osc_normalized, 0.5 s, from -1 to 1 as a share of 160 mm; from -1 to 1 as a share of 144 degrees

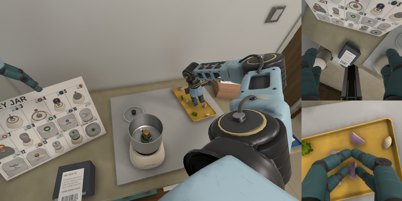R 309 -657 53, -22 -26 -94, -77 64 0, 0, tips 18 -7 131, 19 6 131, -19 14 131, -19 -13 131. L 578 0 381, 0 0 -100, 0 -100 0, 112, tips 19 66 131, 19 -66 131, -19 -66 131, -19 66 131. Base. Head -46 46. Camera 110 -62 658, 47 -50 -72, -72 -69 0

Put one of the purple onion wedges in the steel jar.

[-0.081, 0.069, 0.126, 0.000, 0.000, 0.000, 1.00, 0.000, -0.006, 0.001, 0.000, 0.000, 0.000, 0.000, -0.006, -0.003, 0.000, 0.000, 0.000, -0.002, 0.001, 0.001, 0.000, 0.000, 0.000, -1.00, 0.000, 0.000, 0.000, 0.000, 0.000, 0.000, 0.000, 0.000, 0.000, 0.000, 0.000, 0.000, 0.000, 0.000, 0.000, 0.000, 0.000]
